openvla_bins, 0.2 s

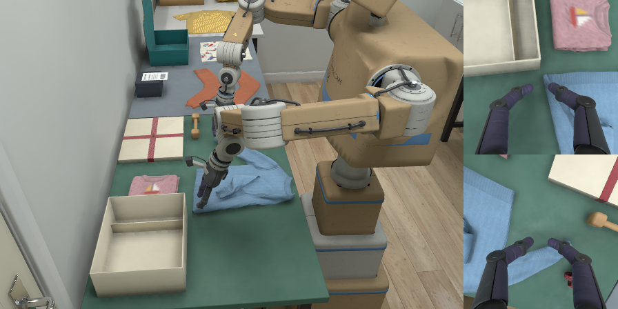R -51 -67 1436, -19 81 55, -37 -58 73, 23, tips 0 -20 146, 0 19 146. L -93 130 1185, -38 71 59, 0 -64 77, 25, tips 0 21 146, 0 -20 147. Base. Camera 1694, -1 -80 -60

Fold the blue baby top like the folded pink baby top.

124 115 154 136 107 113 47 128 128 128 128 128 128 125 129 136 128 127 130 50 128 128 128 128 128 128 128 128 128
